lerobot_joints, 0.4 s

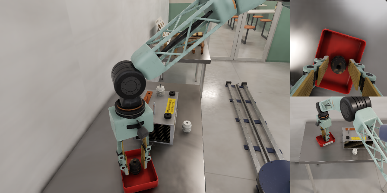R joints -28 64 61 0 55 -97, 928 475 44, 0 0 -100, 82 57 0, 58. Torso joints 144. Camera 771 916 599, 21 -84 -51, -97 -22 -3
{"j1.pos": -27.8, "j2.pos": 64.2, "j3.pos": 60.8, "j4.pos": 0.2, "j5.pos": 55.0, "j6.pos": -97.4, "grip.pos": 33, "t1.pos": 143.7}

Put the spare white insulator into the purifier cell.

{"j1.pos": -27.8, "j2.pos": 61.8, "j3.pos": 60.4, "j4.pos": 0.1, "j5.pos": 58.0, "j6.pos": -97.9, "grip.pos": 39, "t1.pos": 143.7}
